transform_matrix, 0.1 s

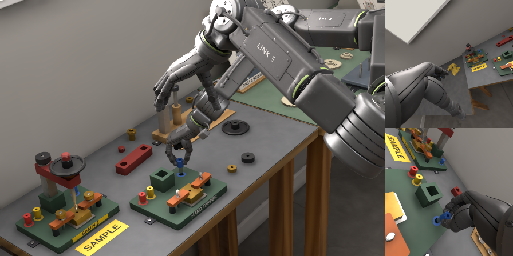R 609 -103 63, 0 0 -100, 100 2 0, 10, tips 13 28 104, 21 51 105, 5 50 105, -9 36 47, -18 35 43. L 441 311 472, 0 0 -100, -100 0 0, 81, tips 13 10 103, 18 -89 104, 3 -90 105, -11 -90 102, -24 -88 86. Base. Camera 135 1287 1010, 26 -83 -50, -96 -26 -7
right matrix: -0.018 1.000 0.001 0.609 1.000 0.018 0.002 -0.103 0.002 0.001 -1.000 0.063; gripper: 0.010; thumb: 0.013 0.028 0.104; index: 0.021 0.051 0.105; middle: 0.005 0.050 0.105; ring: -0.009 0.036 0.047; little: -0.018 0.035 0.043
left matrix: 0.002 -1.000 -0.003 0.441 -1.000 -0.002 0.000 0.311 0.000 0.003 -1.000 0.472; gripper: 0.081; thumb: 0.013 0.010 0.103; index: 0.018 -0.089 0.104; middle: 0.003 -0.090 0.105; ring: -0.011 -0.090 0.102; little: -0.024 -0.088 0.086
base: 0.000 0.000 0.000

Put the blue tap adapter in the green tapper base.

right matrix: -0.018 1.000 0.011 0.608 1.000 0.018 0.016 -0.104 0.015 0.011 -1.000 0.062; gripper: 0.000; thumb: 0.015 0.043 0.099; index: 0.019 0.044 0.102; middle: 0.005 0.044 0.103
left matrix: 0.001 -1.000 -0.003 0.441 -1.000 -0.001 0.000 0.311 0.000 0.003 -1.000 0.472
